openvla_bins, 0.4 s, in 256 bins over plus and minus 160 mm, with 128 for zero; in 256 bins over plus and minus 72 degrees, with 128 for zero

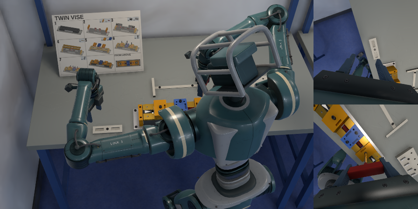R 197 -75 1680, 1 66 75, 40 -69 61, 80. L -252 35 1610, 1 65 76, 42 -69 59, 61. Base. Camera 1409, -1 -66 -75

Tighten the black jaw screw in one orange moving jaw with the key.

128 128 128 128 164 170 160 128 128 128 128 128 128 141 128 128 128
